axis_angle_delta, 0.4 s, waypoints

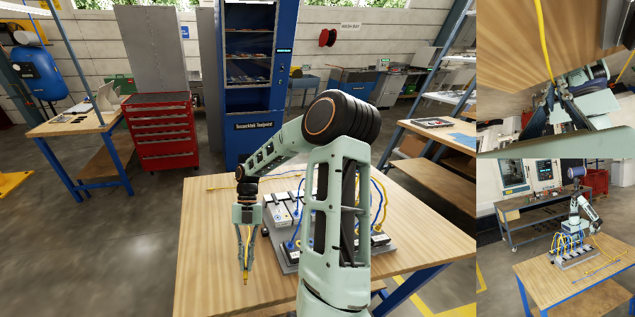R 291 34 82, -65 16 -74, -24 -97 0, 9. Base. Head -12 33. Camera 7 118 670, 82 -17 -55, -20 -98 0

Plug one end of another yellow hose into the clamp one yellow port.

position: 0.2 5.6 6.8; rotation: 0.01 -0.26 0.97 28.2; gripper: 0.0
base: 0.0 0.0 0.0
